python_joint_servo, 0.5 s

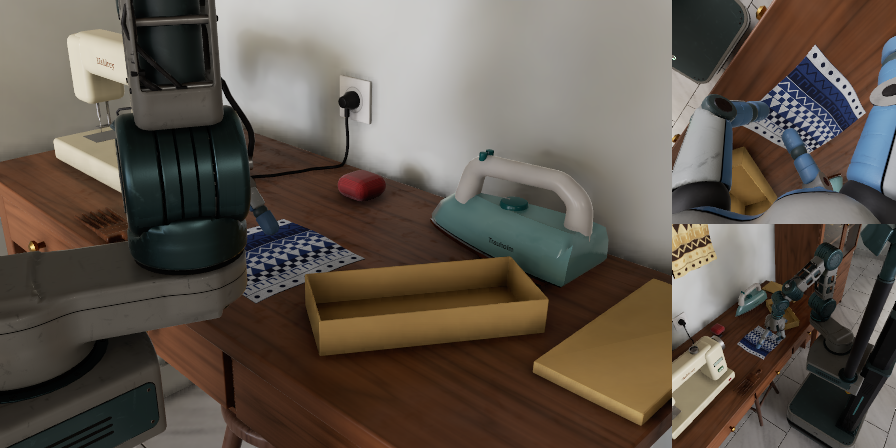R joints 23 -88 -5 137 15 43 57, 389 148 104, 21 -1 -98, 98 -4 21, 28, tips 0 -37 158, 124 0 138, 0 10 158, -124 0 138. Torso joints 506. Camera -127 -642 488, 62 67 -40, 73 -68 -1
arm.servo_j([0.402, -1.536, -0.094, 2.395, 0.264, 0.742, 0.988])
arm.gripper.move(0.028)
arm.move_thumb(0.000, -0.037, 0.158)
arm.move_index(0.124, 0.000, 0.138)
arm.move_middle(0.000, 0.010, 0.158)
arm.move_ring(-0.124, 0.000, 0.138)
torso.move(0.506)

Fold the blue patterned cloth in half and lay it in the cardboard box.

arm.servo_j([0.504, -1.400, 0.186, 2.260, 0.006, 0.688, 0.916])
arm.gripper.move(0.027)
